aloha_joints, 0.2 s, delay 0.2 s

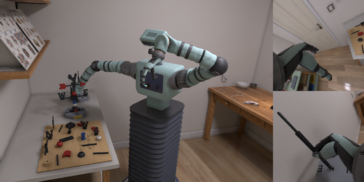R joints 28 90 -96 60 90 -95 -99, 48 -846 149, -23 -96 -15, -97 25 -8, 6, tips 13 29 104, 19 46 106, 4 48 106. L joints 117 81 -68 116 131 -109 98, 421 200 502, 0 0 -100, -100 0 0, 81, tips 13 10 103, 18 -89 104, 3 -90 105. Torso joints 296. Base. Camera 1245 753 807, -75 -57 -34, -61 79 4
[2.041, 1.411, -1.194, 2.017, 2.279, -1.908, 1.708, 1.00, 0.013, 0.010, 0.103, 0.018, -0.089, 0.104, 0.003, -0.090, 0.105, 0.486, 1.562, -1.671, 1.041, 1.571, -1.655, -1.721, 0.07, 0.013, 0.029, 0.104, 0.019, 0.046, 0.106, 0.004, 0.048, 0.106, 0.296, 0.000, 0.000, 0.000]

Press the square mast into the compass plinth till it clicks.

[2.041, 1.411, -1.194, 2.017, 2.279, -1.908, 1.708, 1.00, 0.013, 0.010, 0.103, 0.018, -0.089, 0.104, 0.003, -0.090, 0.105, 0.485, 1.567, -1.660, 1.033, 1.591, -1.637, -1.758, 0.00, 0.014, 0.041, 0.100, 0.017, 0.037, 0.102, 0.004, 0.045, 0.104, 0.296, 0.000, 0.000, 0.000]
